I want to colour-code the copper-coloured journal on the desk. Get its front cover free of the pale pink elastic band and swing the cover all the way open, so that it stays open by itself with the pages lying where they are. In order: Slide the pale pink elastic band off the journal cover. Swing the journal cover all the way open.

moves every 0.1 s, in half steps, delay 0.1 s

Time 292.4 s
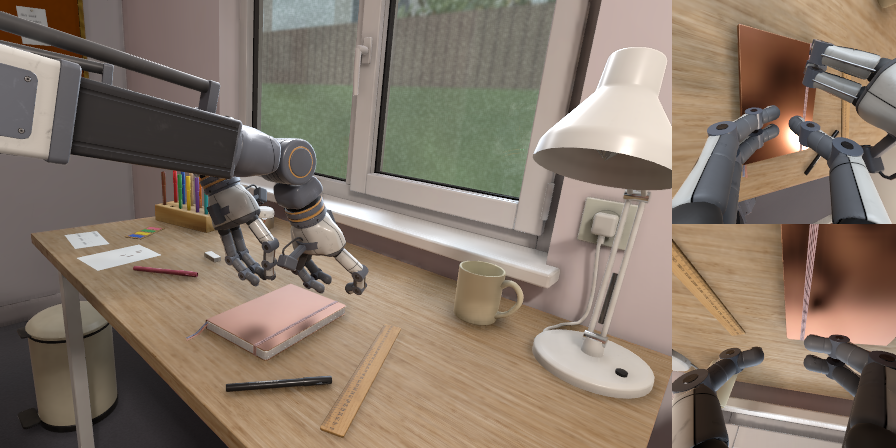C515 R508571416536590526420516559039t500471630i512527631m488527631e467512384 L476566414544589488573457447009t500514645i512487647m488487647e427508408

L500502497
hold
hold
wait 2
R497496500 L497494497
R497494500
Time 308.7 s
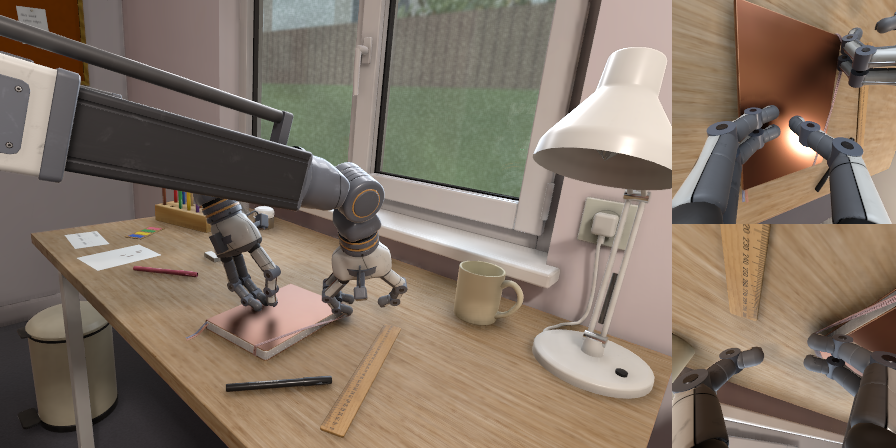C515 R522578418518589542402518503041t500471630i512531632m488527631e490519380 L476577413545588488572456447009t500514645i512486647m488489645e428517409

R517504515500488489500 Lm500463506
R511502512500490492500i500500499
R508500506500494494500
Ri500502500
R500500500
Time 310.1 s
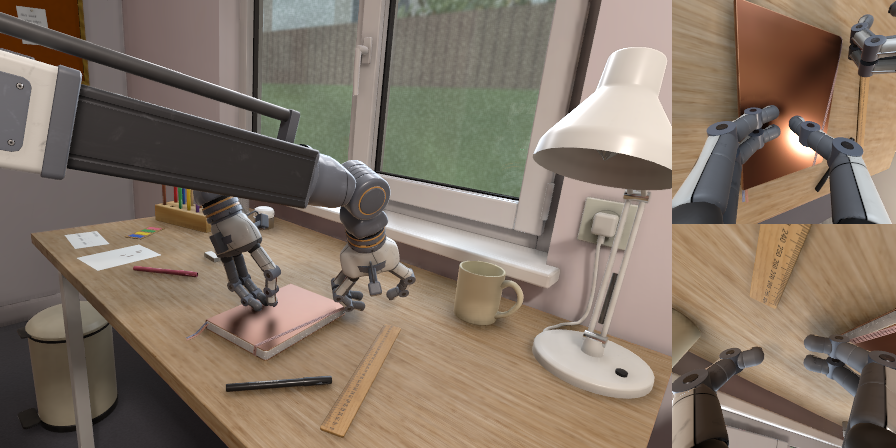C515 R525575419522588543403526496039t500471630i512527631m488527631e491517380 L476577413545588488572456447009t500514645i512486647m488489645e428517409

R460488447504534504500 Lm500461506
R460494447503534506500
R459498448503534506500
R459498448501534504500
R459498448501534504500
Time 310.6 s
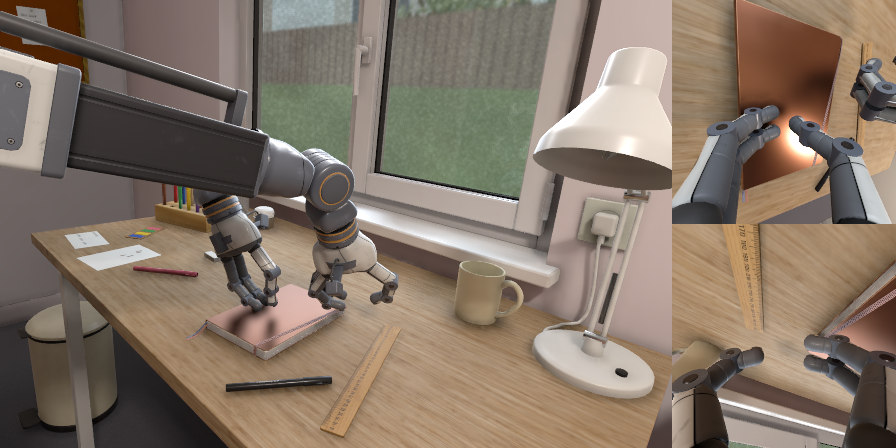C515 R516572406530587539405521525039t500471630i512527631m488527631e477514370 L476577413545588488572456447009t500514645i512486647m488489645e428517409

R460498450504534504500
R459498451504534504500
R454498452501532504500
R439502467501524504500
R425506488500516503500 Lm500460506
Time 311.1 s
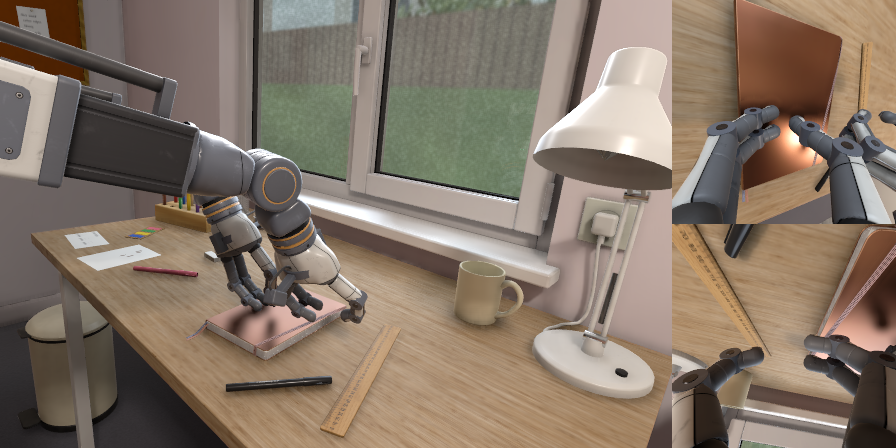C515 R504572392537588531417517553039t500471630i512527631m488527631e462513360 L476577413545588488572456447009t500514645i512486647m488489645e428517409

R436510506
R459512515
R480518514
R490520510
R494520506
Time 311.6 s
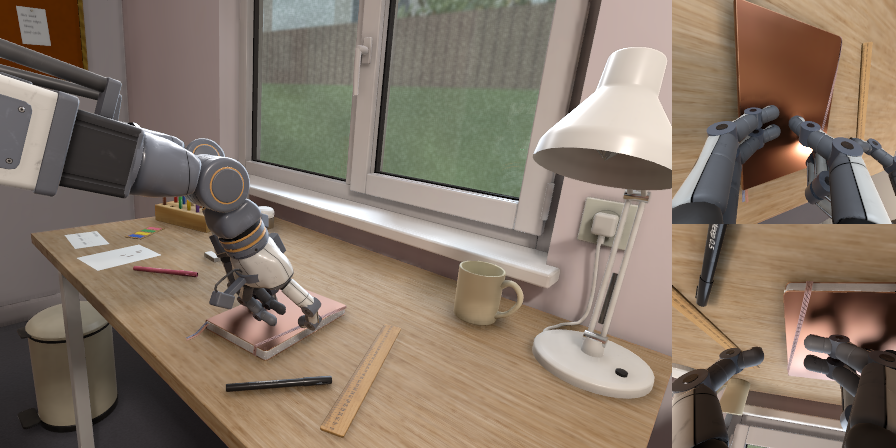C515 R491575392539588528421516559039t500471630i512527631m488527631e449514361 L476577413545588488572456447009t500514645i512486647m488489645e428517409

R499518501
hold
hold
R504504499500500500500
R506502497 Lm500459505
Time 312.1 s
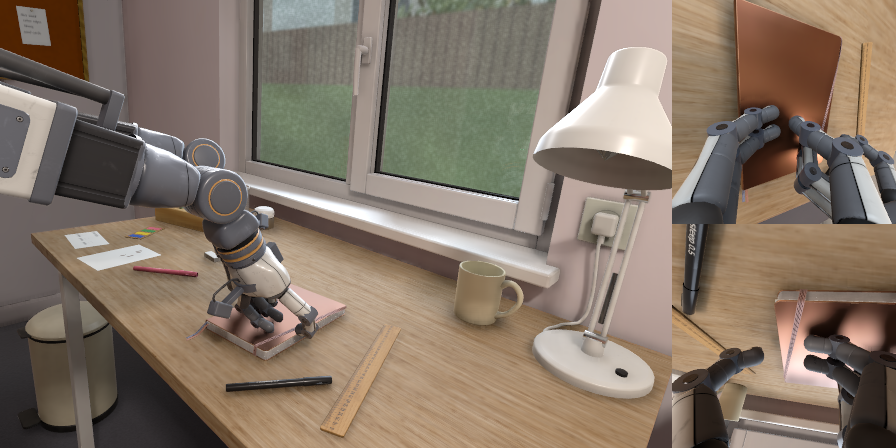C515 R490578393538588528421516559039t500471630i512527630m488527631e449517361 L476577413545588488572456447009t500514645i512486647m488489645e428517409

R507502496
R507502496
R507502496i500500502
R509502495
R509502495
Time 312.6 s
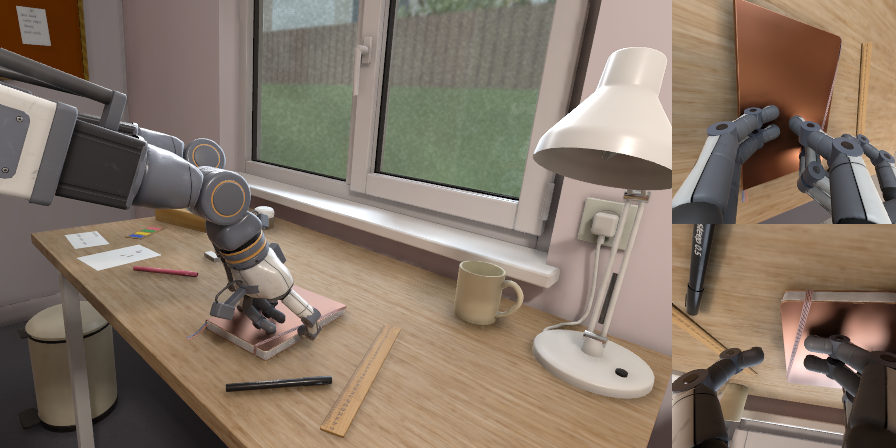C515 R491578392538588528421515559039t500471630i512527630m488527631e450517360 L476577413545588488572456447010t500514645i512486647m488488645e428517408

R509504495 Lm500460506
R509504495
R509504495i500501502
R509504497
R509504497
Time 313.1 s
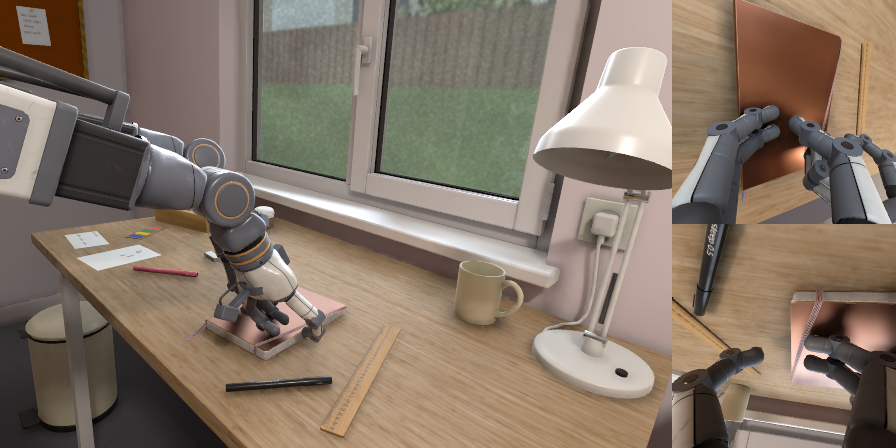C515 R493578391538588528421515559039t500471630i512527630m488527631e451517359 L476577413545588488572456447010t500514645i512486647m488488645e428517409

R509504495
R509504495
R509504495 Lm500461506
R509504497i500500502
R506504497
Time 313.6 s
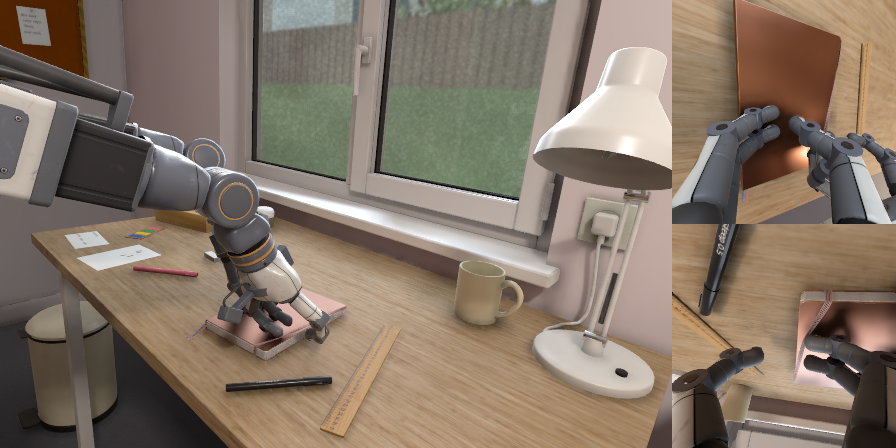C515 R494578390538588528421515559039t500471630i512528630m488527631e452517359 L476577413545588488572456447010t500514645i512486647m488488645e428517408

hold
R504504499
hold
hold
hold
Ri500499502
hold
hold
Lm500462506
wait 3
Ri500500501
hold
hold
R504504496499502499500
R507504493499506499500
R507504490500510500500
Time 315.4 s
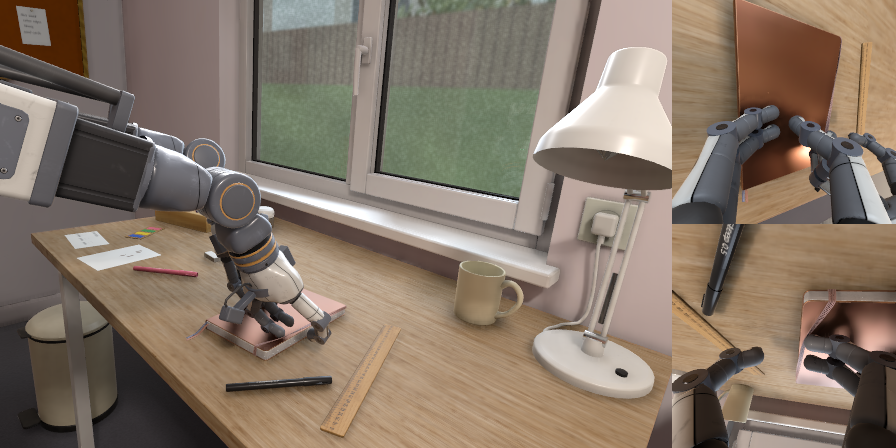C515 R495578390538588528421515559039t500471630i512528631m488527631e452517359 L476577413545588488572456447010t500514645i512486647m488488645e428517408

R507504490500510500500
R506504489499514499500 Lm500463506
R505504487500518497500i500499501
R505504485499522499500
R503504480499526499500
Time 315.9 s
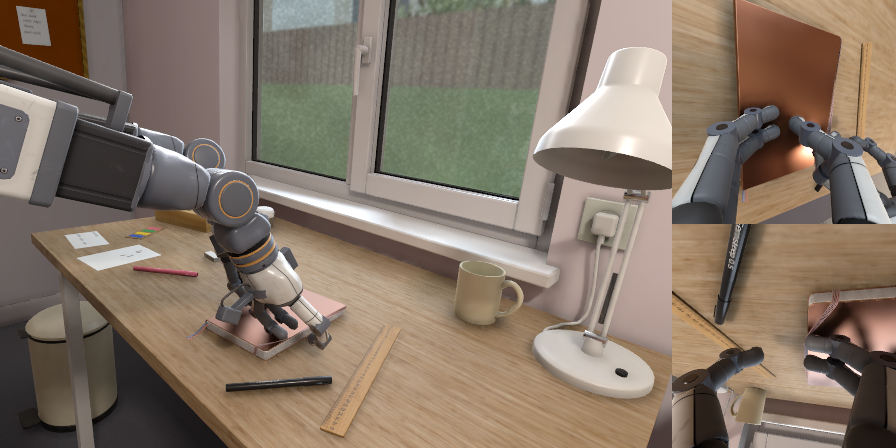C515 R495578387541588524429515568039t500471630i512528631m488527631e452517359 L476577413545588488572456447010t500514645i512486647m488488645e428517408

R503504477499528499500
R502504476499528499500
R502504476499528499500
R501502477499528499500i500497500
R498500477497526500500
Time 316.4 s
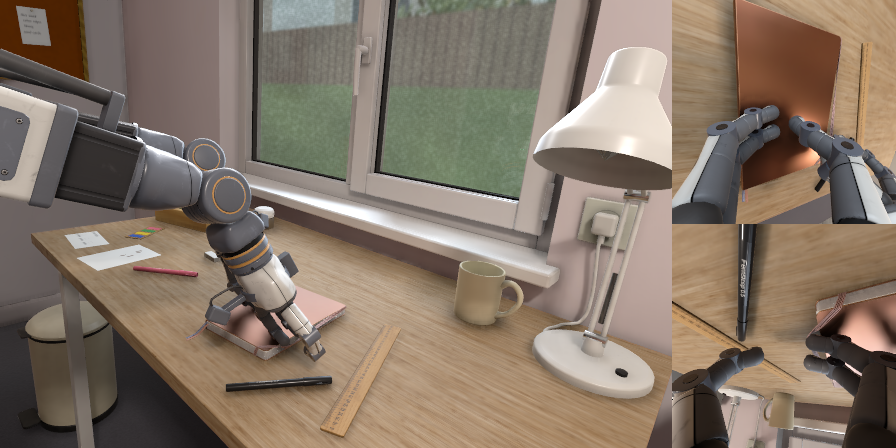C515 R496578382546588513448515584040t500471630i512529632m488527631e449517359 L476577413545588488572456447010t500514645i512486647m488488645e428517408

R498500477496524498500i500496499
R498500477494522497500i500495498
R498500477493520498500
R496500479493518498500i500493497 Lm500464506
R496502479492516497500i500492497
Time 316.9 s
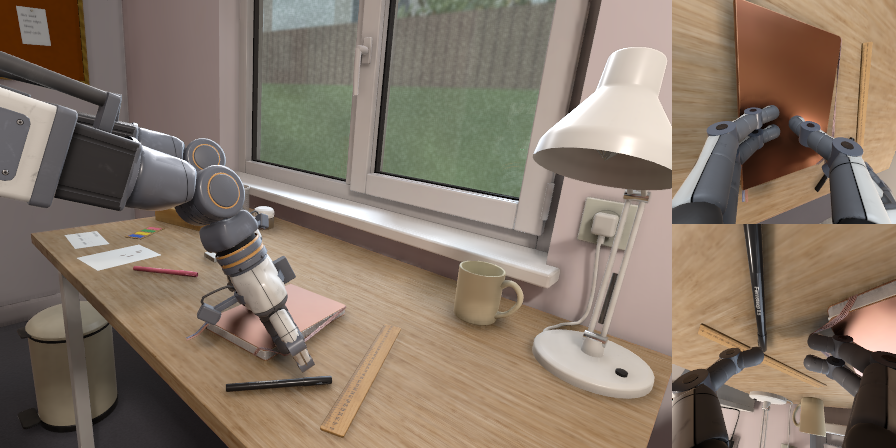C515 R495578376548588500467518593041t500471630i512531633m488527631e448517361 L476577413545588488572456447010t500514645i512486647m488488645e428517408

R495504477489512497500i500491496
R496504482489510497500i500496498
R497502491i500502501
hold
R500500500
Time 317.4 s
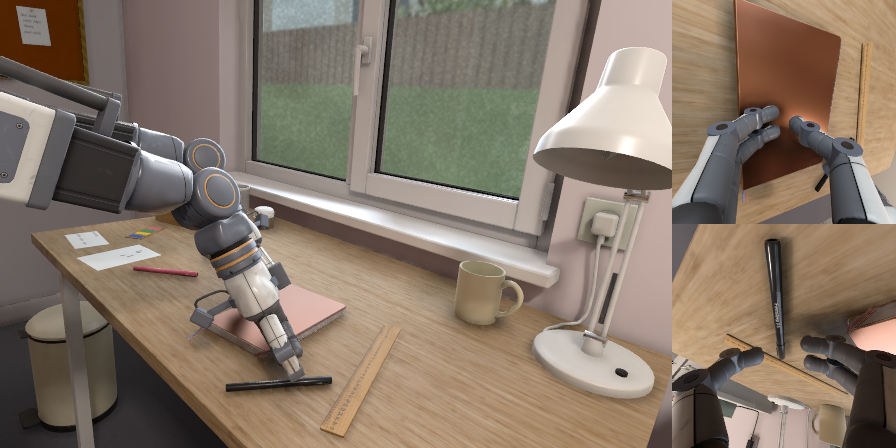C515 R494579371550586488478525594037t500471630i512524629m488527631e446519363 L476577413545588488572456447010t500514645i512486647m488488645e428517408

hold
Ri500501500
Lm500464507
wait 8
Lm500463506
hold
hold
hold
hold
hold
hold
Lm500462506
hold
hold
hold
hold
hold
hold
hold
R500480503500498503500 L496510501m500461506
R498464507503494506500 L494494503
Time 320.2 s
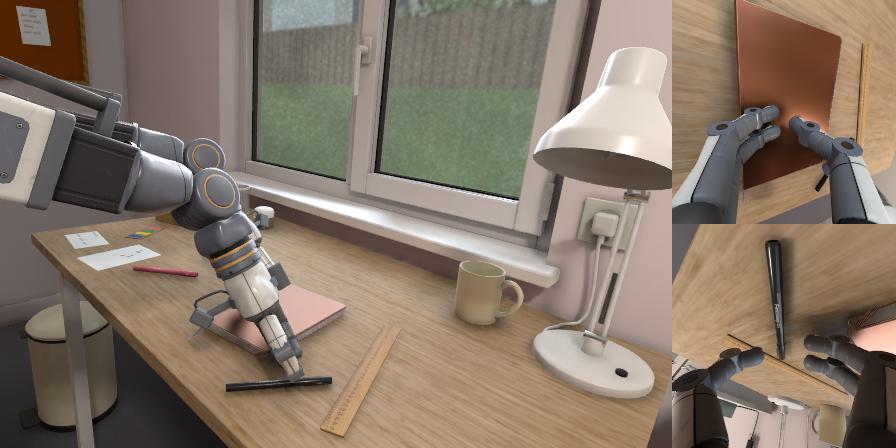C515 R494579371549586488477526594039t500471630i512527631m488527631e446519363 L476577413545588488572456447009t500514645i512486647m488489646e428517409

R497468514507488513500 L491476508501500499500
R497484520509480519500 L488464514
R498494524511476523500 L490454521500500497500m500479501
R497498525511474523500 L494444525500498494500m500494500
R497498525512476521500 L496442534499498490500m500524497
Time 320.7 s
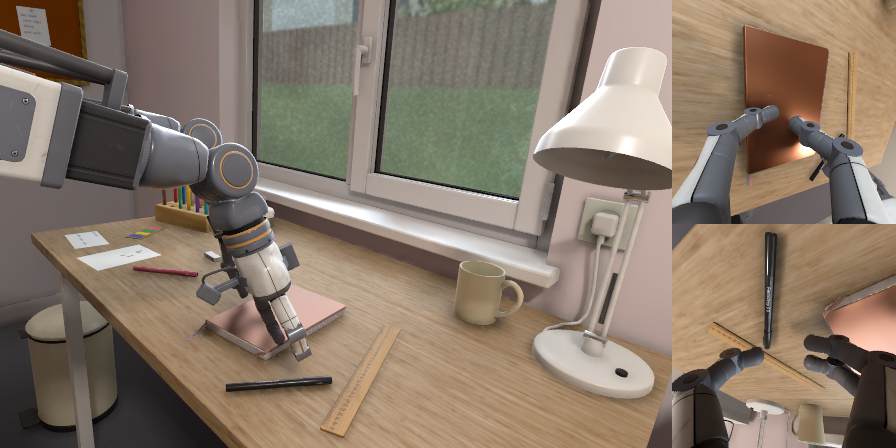C515 R493574376537593502460514591039t500471630i512527631m488527631e451512360 L475568417546588488572455447027t500514645i512486647m488453652e426511411

R497498525512476521500 L498450541497498489500m500531496
R498500524512476524500 L499452548497498489500m500529495
R497500525512474524500 L500454547497498489500
R497500525512474524500 L500456544499496487500
R497500525511476523500 L501460538499496490500m500503499
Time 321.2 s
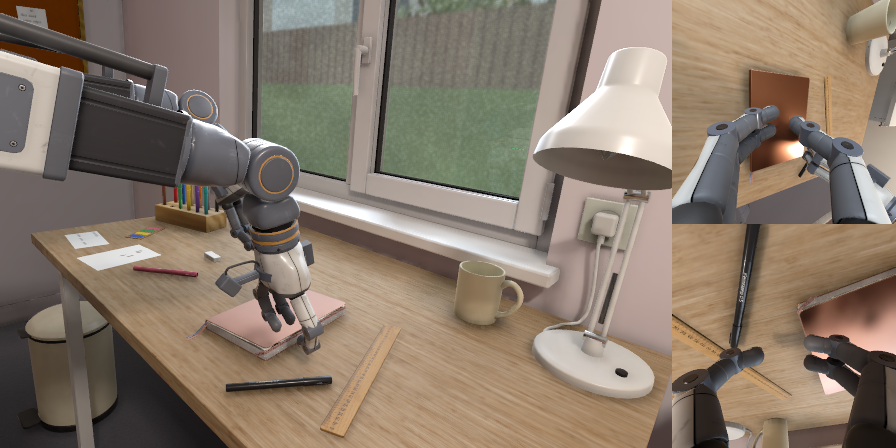C515 R492574384511597520437491577039t500471630i512527631m488527631e465510359 L475554429556582488568446450011t500514645i512486647m488485647e421501422

R497500525512476521500 L501468533499498493500
R497500525514474523500 L499474525499498493500
R497502525514474523500 L500484514
R492508527511476523500 L498492504
R487522521507484516500
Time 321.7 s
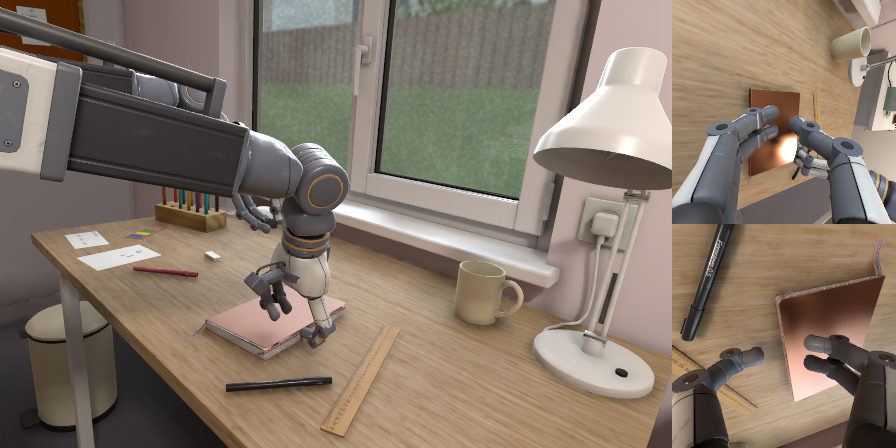C515 R491575391488595530426471561039t500471630i512527631m488527631e476512360 L476549435560579488566443451011t500514645i512486647m488486647e419498427

R484532518504492507500
R487522510
hold
hold
hold
hold
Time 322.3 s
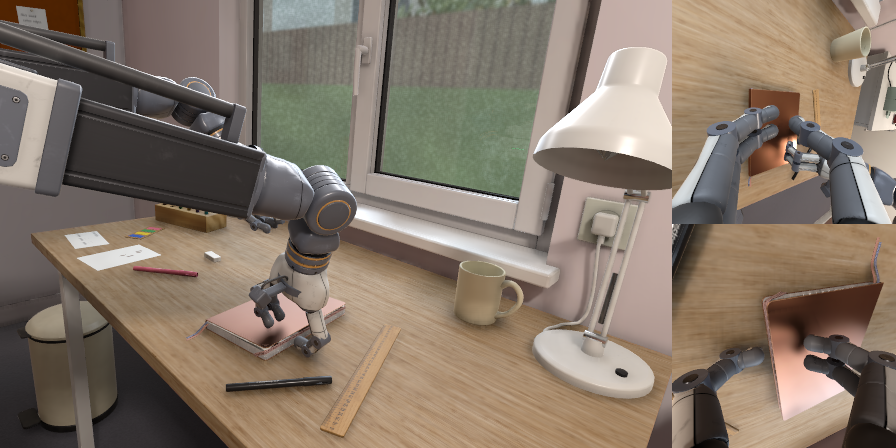C515 R489580394481593531424466556039t500471630i512527631m488527631e479517363 L476549435560579488566443451011t500514645i512486647m488486647e419498427

hold
R499496499
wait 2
R499496499
hold
R497496500 Lt500505500i500496500m500496500
R490494504 Lt500513500i500488500m500488500
R486492508 Lt500521500i500480500m500480500
R484494510 Lt500518500i500482500m500482500
R484496510
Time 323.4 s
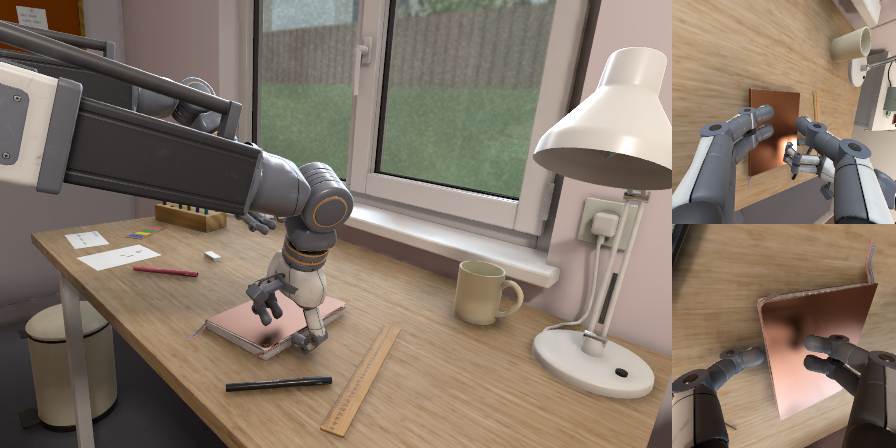C515 R487579395481593531424466556039t500471630i512527631m488527631e478517364 L476549435560579488566443451030t500525646i512477647m488477647e419498427

R489494505501500504500 Lm500494500
R493488504505500509500t500501499
R497482500510500513500
R497478500514500517500t500502499
R497474500515500522500
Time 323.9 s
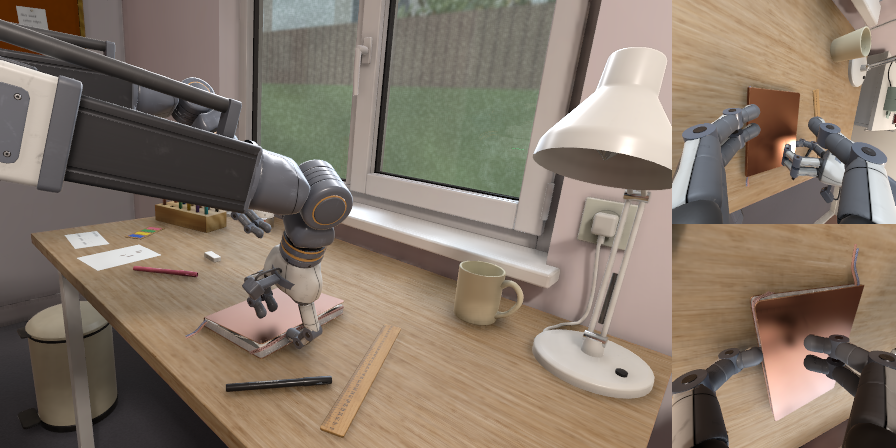C515 R485577397476591535427460555040t500471630i512527631m488527631e478516363 L476549435560579488566443451054t500536645i512465647m488465647e419498427

R496470501518500524500
R494466503518500524500
R493462504516500523500
R490462507514500517500
R487468507510500510500
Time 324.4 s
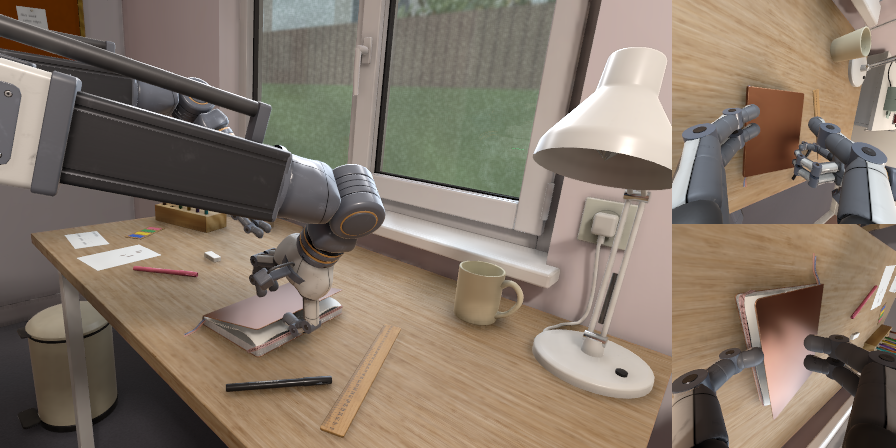C515 R484569398459578548437438547039t500471629i512527631m488527631e487516358 L476549435560579488566443451054t500536645i512465647m488465647e419498427

R489480505504500504500t500501500
R494490503
hold
hold
R494490503 L494498506500502500500
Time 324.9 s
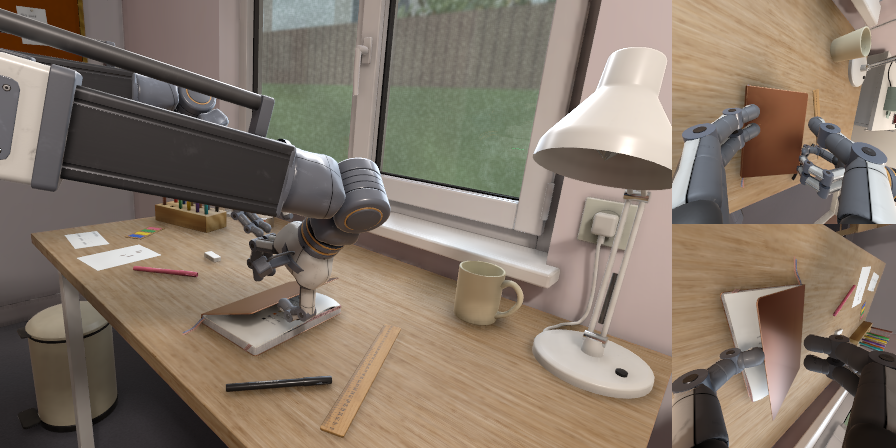C515 R482565399455574551440433544038t500472629i512527631m488527631e487515358 L476549435560579488566443451054t500536645i512465647m488465647e419498427

R491482505 L487496512500504500500
R486474508t500500501 L484496515500506500500
R481468512 L486496514500506500500
R477462516 L487498515500506500500
R473458521 L487496515
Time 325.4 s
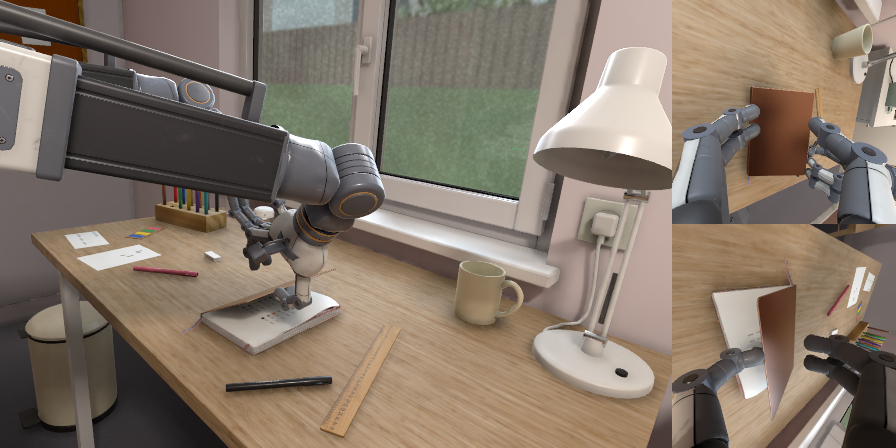C515 R480560401455574551440433544038t500472629i512527631m488527631e485511359 L473549438559579485564443449054t500536645i512465647m488465647e418498431

R468460525499500499500 L491496508501502499500
R464462529497500497500
R458464532496500496500
R457468533496500493500 L497498500
R454474536495500491500
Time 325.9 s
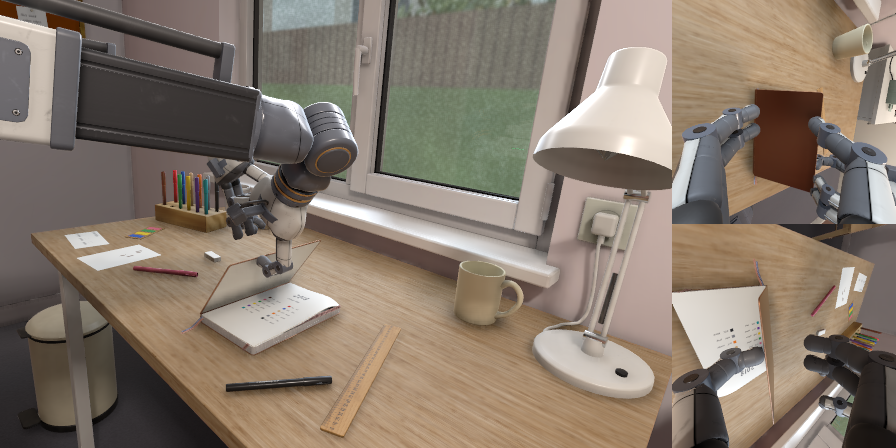C515 R471550409457576549438436546038t500472630i512527631m488527631e474500367 L472549440559579485563443447054t500536645i512465647m488465647e417498433

R451480538493500490500
R451488538492500488500
R453494534492500488500
R457498533492500488500
R461500529492500491500
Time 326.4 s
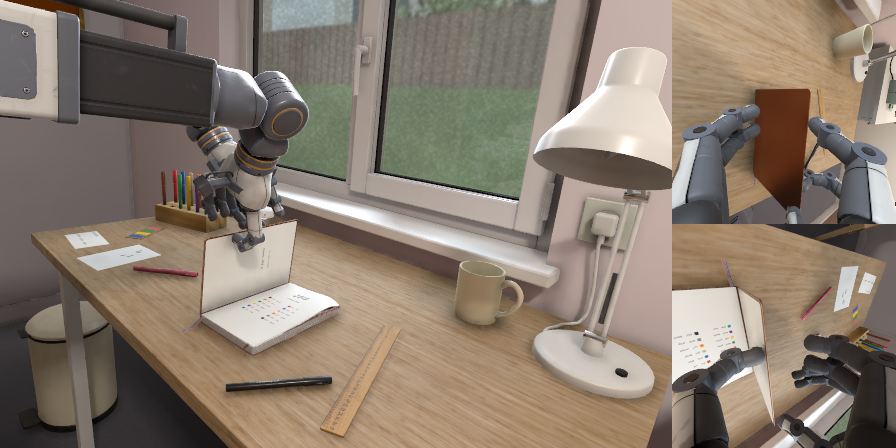C515 R460547418464583543433445550038t500472630i512527631m488527631e462496375 L472549440559579485563443447054t500536645i512465647m488465647e417498433

R467502523493500493500
R476502518
R486500508500500497500
R496500501
R499498499500500500500
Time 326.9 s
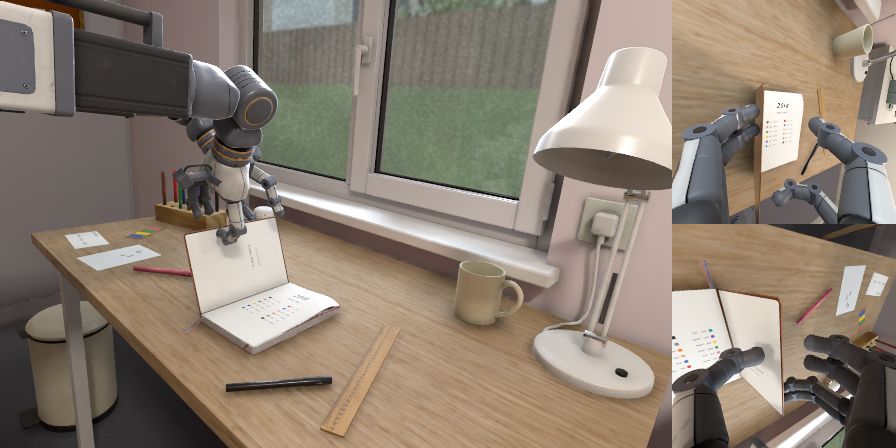C515 R453548424469587539430451553038t500472630i512527631m488527631e454494382 L472549440559579485563443447054t500536645i512465647m488465647e417498433

hold
R500494497
R504484493
R512472486500502497500 L496498501
R526472475497504491500 L491502505497498500500
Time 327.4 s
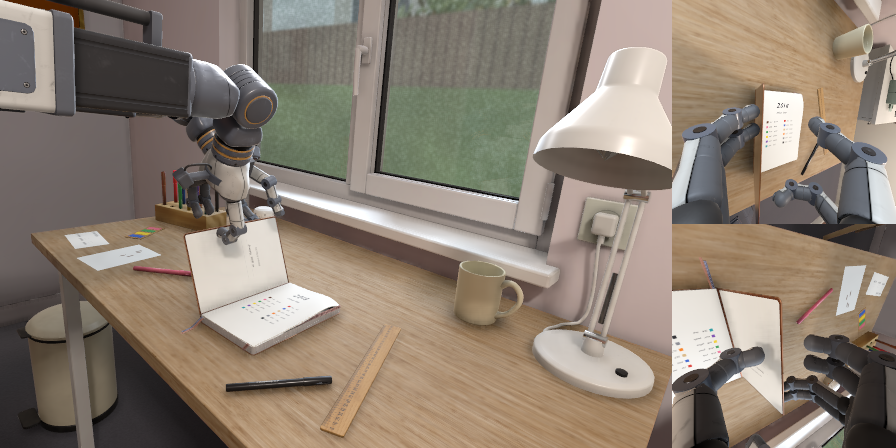C515 R453547423469587539430451553038t500472630i512527631m488527631e455494382 L472549440559579485563443447054t500536645i512465647m488465647e417498433

R539478466496504487500 L487506510496494501500
R548488460495506483500 L481510512494490500500
R553494457495506480500 L476514518494486500500
R558502459496506479500 L471522522494484500500
R560510465496504479500 L470530523492484500500
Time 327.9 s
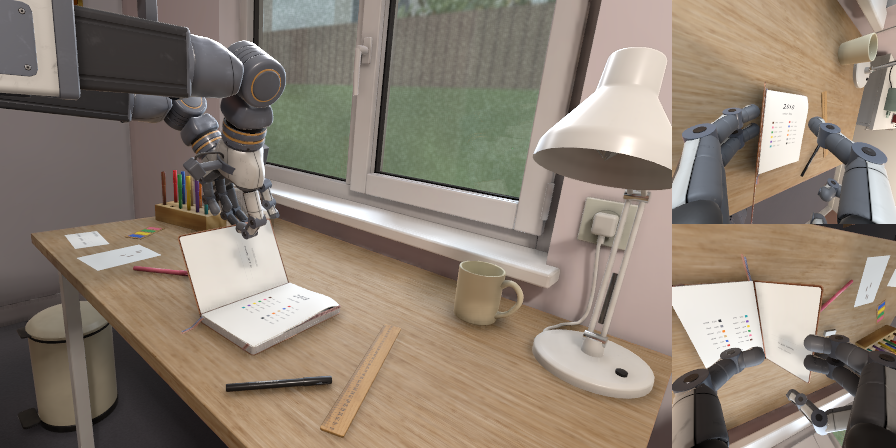C515 R464544414482591537428462557038t500472630i512527631m488527631e457488375 L468551443560579486566441454054t500536645i512465647m488465647e413500435

R564520477496498479500 L468536522492482500500
R565528490498492480500 L468538522492482500500
R567532494499490482500 L471544519492482500500
R565532496499490482500 L476546518492484500500
R567532497499490482500 L481544515492486500500
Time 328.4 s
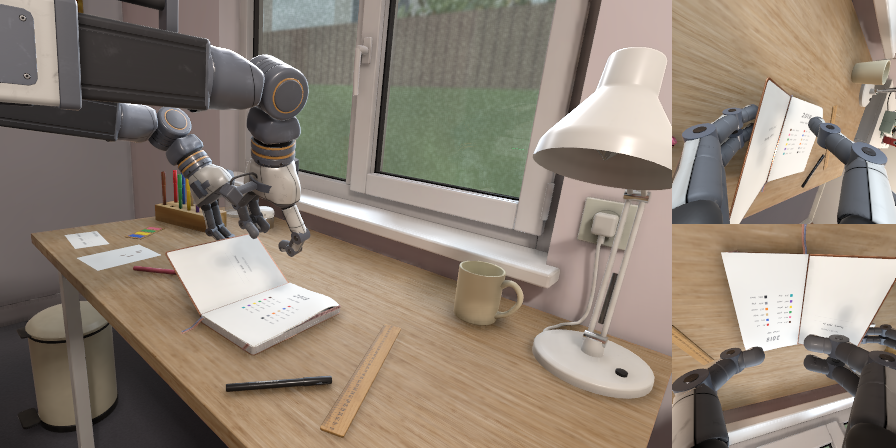C515 R482550409497594535420477556038t500472630i512527631m488527631e464492372 L461562449562578489572438470054t500536645i512465647m488465647e405510438

R565532499498490483500 L486540511493488498500
R565532499498490483500 L487536510494488500500
R564532497500490483500 L487528507496490501500
R561532497500490483500 L487520507
R557528498499490484500 L486514508
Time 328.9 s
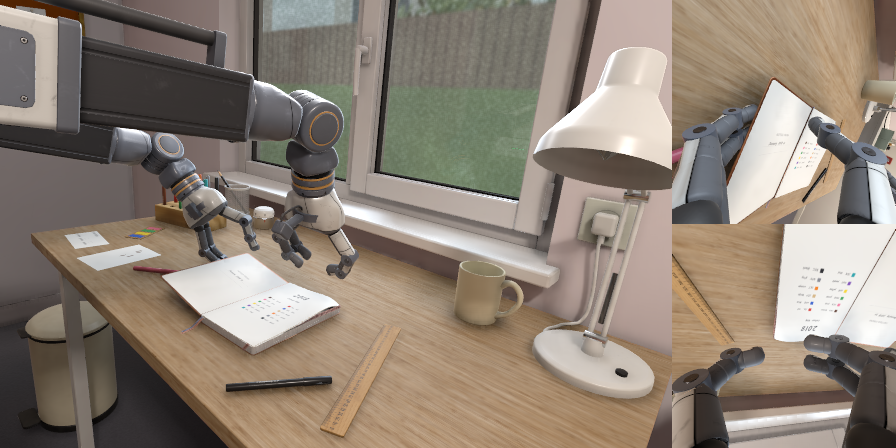C515 R500560408508594534413490548038t500472630i512527631m488527631e475500374 L457573453563577492575437482054t500536645i512465647m488465647e402519440

R548522498500492486500 L486506511
R534516498500494489500 L484500512
R517506498 L481496512
L480492514
L480470514
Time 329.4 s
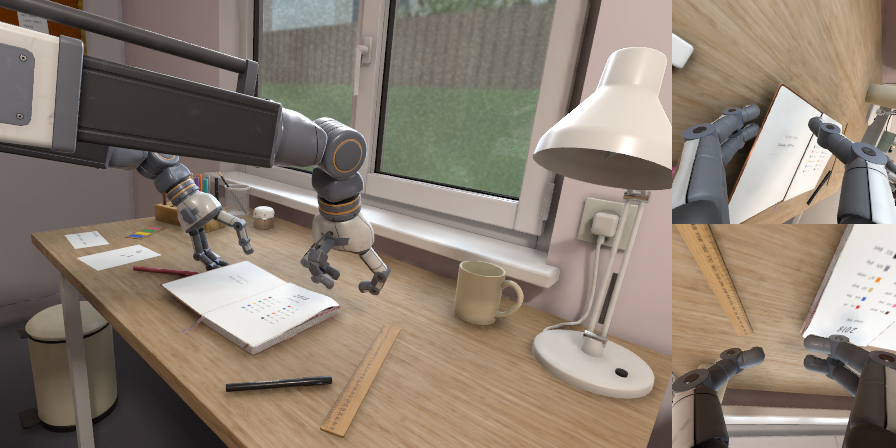C515 R512566408516593534409500542038t500472630i512527631m488527631e482506374 L453575456563577492575437483054t500536645i512465647m488465647e399521442

L480442511
L487418501
L494408494
L499418490
L499440490
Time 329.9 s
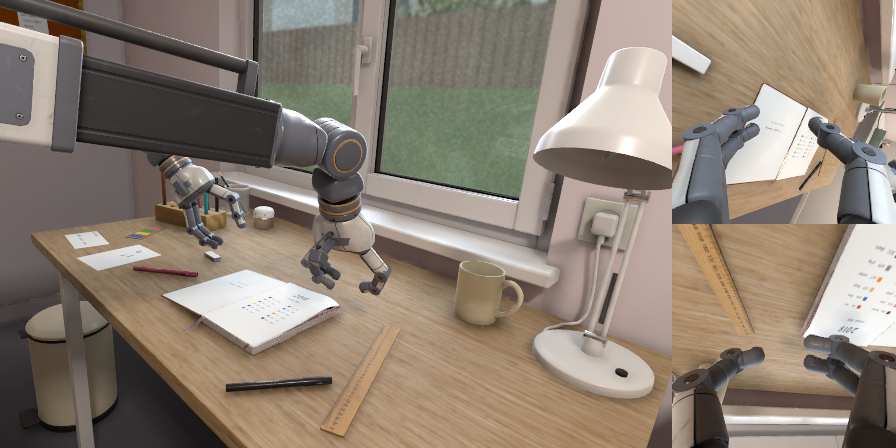C515 R512566408516593534409500542038t500472630i512527631m488527631e482506374 L450560458563577492575437483054t500536645i512465647m488465647e395508444

L500466494
hold
hold
hold
R494486494t500493502i500508505m500508505 L489488497t500508500i500491500m500492500
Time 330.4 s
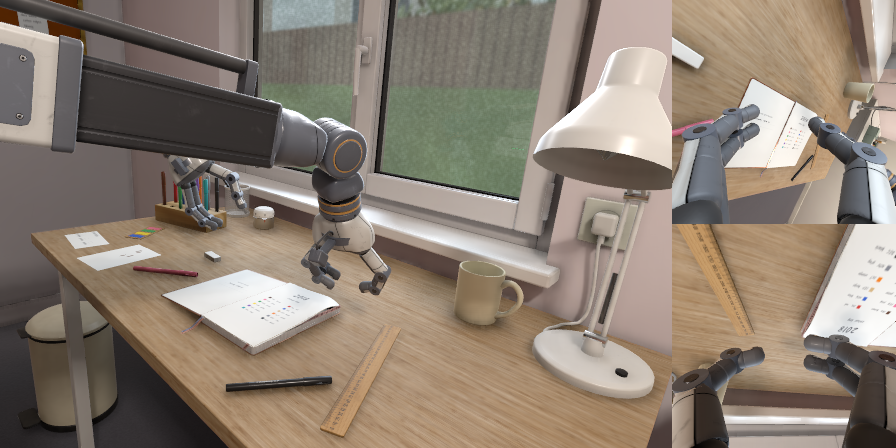C515 R512566408516593534409500542038t500472630i512527631m488527631e481506374 L450552457563577492576437483054t500536645i512465647m488465647e395502442

R490476490t500490509i500517516m500516516 L479478492t500517500i500483500m500484500
R486468483t500476515i500524515m500524515 L472472491t500521500i500476500m500476500
R485462481t500475513i500525510m500525510 L466468491t500527500i500474500m500473500
R482456478t500472507i500526503m500526503 L461462491t500523500i500476499m500476499
R479452475t500475502i500519501m500519501 L458456488t500518499i500484499m500484499
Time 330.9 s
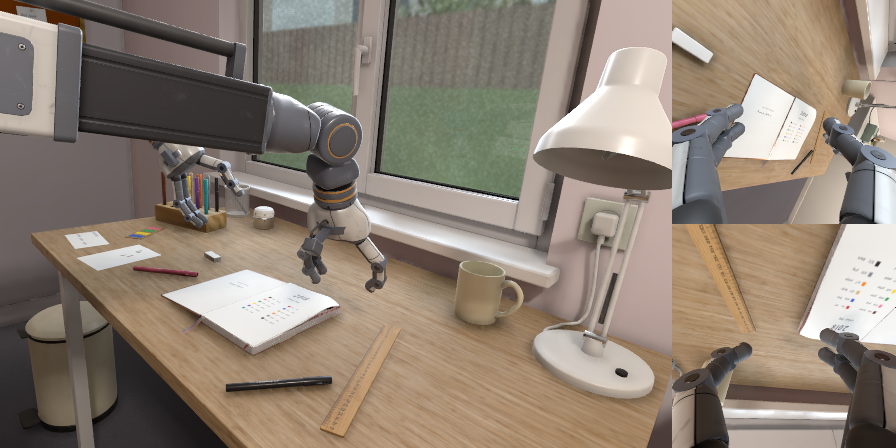C515 R510560405516593534409500542082t500451644i512550646m488550646e479501371 L445547455563577492575437483097t500557646i512443648m488443647e390498441

R479450475 L456456486t500508500i500491499m500491499
R479452475t500491499i500509499m500509499 L455458488t500503500
R482456478t500496499 L459460489t500502500
R483460480 L465464489t500501500
R486466483i500501500m500501500 L472470491
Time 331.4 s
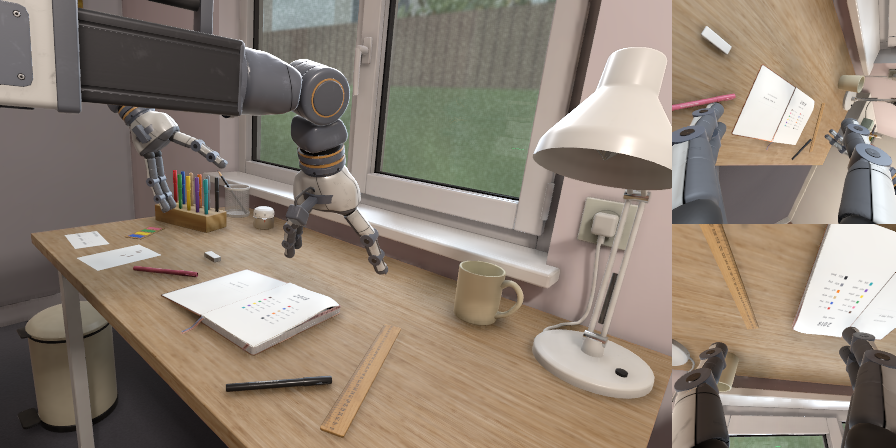C515 R505548399516593534409500542126t500426646i512573646m488573646e474491365 L434537452563577492575437483126t500574646i512426647m488426646e380489437

R488472487 L476478492
R493484493 L486486497
hold
L499496499
hold
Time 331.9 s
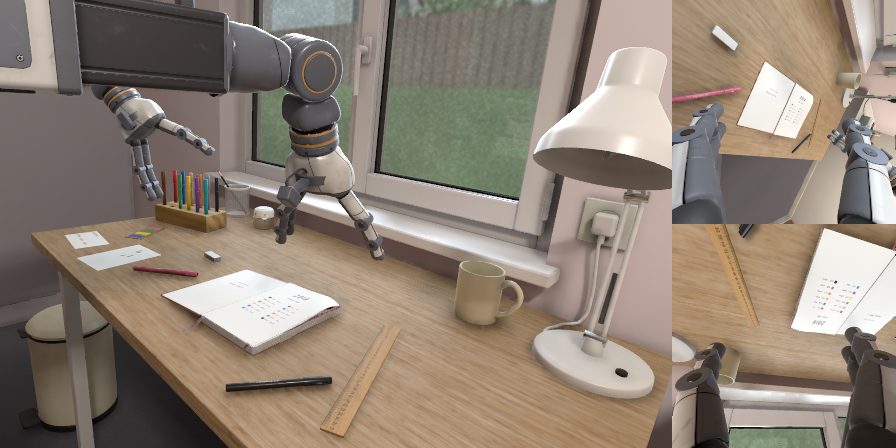C515 R502543397516593534409500542126t500425645i512574646m488574646e471487363 L429532451563577492575437483126t500575646i512426647m488426646e376485436

hold
hold
hold
hold
hold
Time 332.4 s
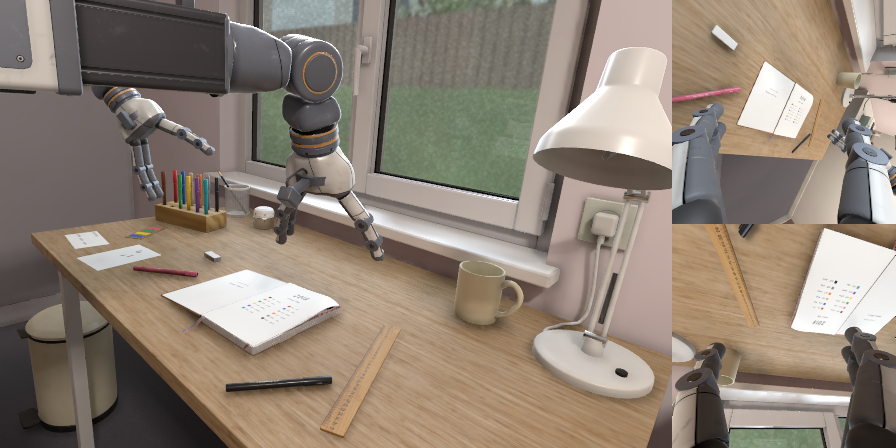C515 R502543397516593534409500542126t500425645i512574646m488574646e471487363 L429532451563577492575437483126t500575646i512426647m488426646e376485436

hold
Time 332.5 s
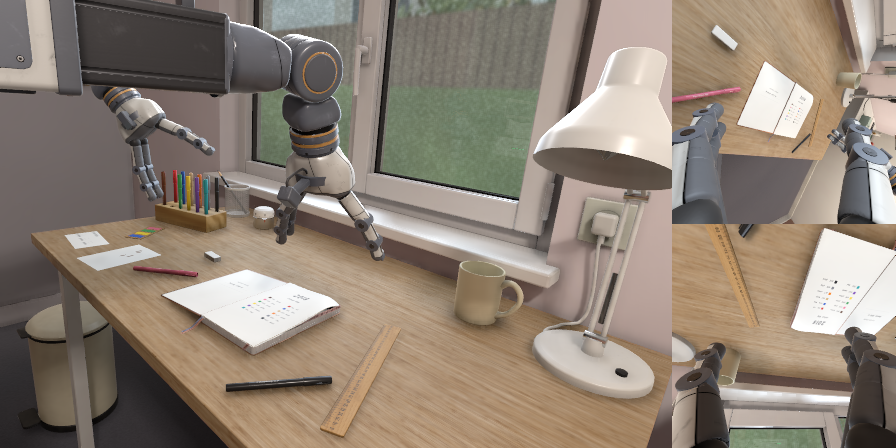C515 R502543397516593534409500542126t500425645i512574646m488574646e471487363 L429532451563577492575437483126t500575646i512426647m488426646e376485436

hold
R499496499
done
